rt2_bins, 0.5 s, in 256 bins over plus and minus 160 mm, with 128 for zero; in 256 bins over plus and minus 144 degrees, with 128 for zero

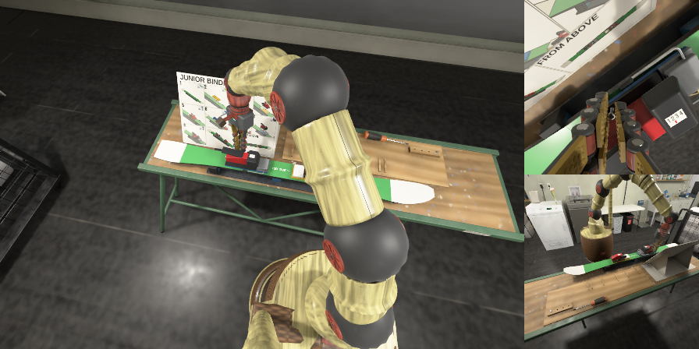R 537 355 113, -19 1 -98, -61 -79 11, 7. Base. Camera 42 205 867, 45 6 -89, 14 -99 0

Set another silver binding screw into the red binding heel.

0 124 128 125 128 128 128 255 128 128 128
